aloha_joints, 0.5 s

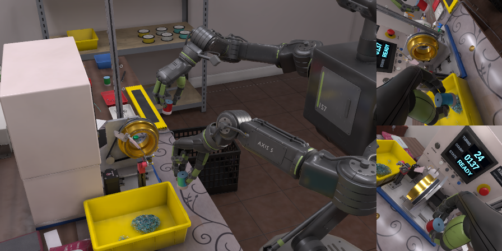R joints 67 63 -46 117 62 -81 33, 502 -280 217, 13 -5 -99, 97 19 12, 22, tips 15 28 124, 24 63 125, 6 66 125, -10 43 56, -22 42 51. L joints 90 29 -88 96 71 -52 -9, 553 8 152, 41 10 -91, -26 97 -1, 22, tips 16 -27 124, 24 -64 125, 6 -65 126, -10 -42 56, -22 -42 51. Torso joints 314. Camera 826 804 811, -29 -81 -52, -94 34 0
[1.576, 0.507, -1.533, 1.684, 1.247, -0.907, -0.166, 0.23, 0.016, -0.027, 0.124, 0.024, -0.064, 0.125, 0.006, -0.065, 0.126, -0.010, -0.042, 0.056, -0.022, -0.042, 0.051, 1.177, 1.099, -0.810, 2.036, 1.081, -1.418, 0.581, 0.23, 0.015, 0.028, 0.124, 0.024, 0.063, 0.125, 0.006, 0.066, 0.125, -0.010, 0.043, 0.056, -0.022, 0.042, 0.051, 0.314]

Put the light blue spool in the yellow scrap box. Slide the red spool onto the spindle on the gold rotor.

[1.554, 0.331, -1.564, 1.241, 1.149, -0.884, -0.055, 0.08, 0.016, -0.040, 0.121, 0.023, -0.058, 0.123, 0.006, -0.058, 0.123, -0.010, -0.042, 0.057, -0.021, -0.041, 0.051, 1.380, 0.874, -0.833, 1.875, 1.075, -1.397, 0.361, 0.08, 0.016, 0.040, 0.121, 0.023, 0.058, 0.124, 0.006, 0.061, 0.123, -0.010, 0.043, 0.056, -0.021, 0.041, 0.051, 0.314]
